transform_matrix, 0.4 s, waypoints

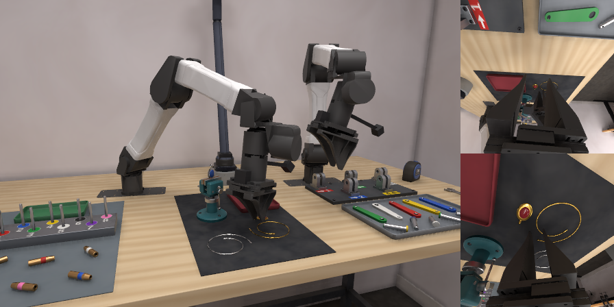R 356 21 846, 10 -11 -99, 75 66 0, 19. L 305 242 948, 2 -31 -95, 100 -4 4, 37. Camera 984 -165 1132, -96 18 -21, 18 98 0
right matrix: -0.653 0.751 0.100 0.356 0.743 0.660 -0.110 0.021 -0.149 0.003 -0.989 0.846; gripper: 0.019
left matrix: 0.045 0.999 0.023 0.305 0.949 -0.036 -0.312 0.242 -0.311 0.036 -0.950 0.948; gripper: 0.037

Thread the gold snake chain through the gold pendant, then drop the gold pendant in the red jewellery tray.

right matrix: -0.653 0.751 0.100 0.357 0.743 0.660 -0.110 0.022 -0.149 0.003 -0.989 0.835
left matrix: 0.042 0.999 0.030 0.305 0.948 -0.030 -0.318 0.242 -0.317 0.042 -0.948 0.948
